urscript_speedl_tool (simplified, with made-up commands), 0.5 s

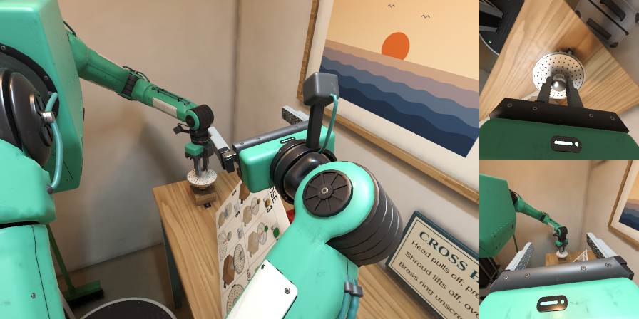R 28 176 362, -35 7 93, 92 -17 36, 110. L -110 578 799, 1 100 0, 57 0 82, 29. Base. Camera 1571, 3 55 83, 100 -5 0

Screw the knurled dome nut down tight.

right: speedl(in_tool([0.000, 0.000, 0.000, 0.00, 0.00, 0.00]), a=5)
right: rq_move(0)
left: speedl(in_tool([0.001, -0.001, 0.001, 0.00, 0.01, 2.08]), a=5)
left: rq_move(210)
set_base([0.000, 0.000, 0.000])
